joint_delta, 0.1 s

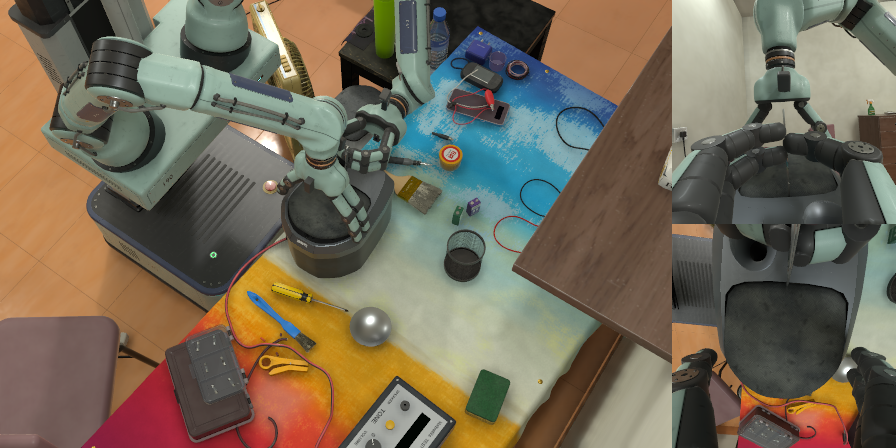R joints -22 34 2 99 -49 72 19, 560 -86 859, 1 -11 -99, 100 4 0, 152, tips 0 -98 173, 15 96 175, -15 96 175. L joints 43 61 41 108 -105 -70 141, 556 20 913, 3 -97 24, -100 -4 0, 0, tips 0 11 159, 15 -7 160, -15 -7 160. Torso joints 365. Camera 1104 -688 2341, -30 35 -89, 82 58 -4

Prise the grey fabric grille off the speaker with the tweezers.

R500500500499500501499500t500500500i500500500m500500500 L500503497498498500499500t500476479i500517490m500521484
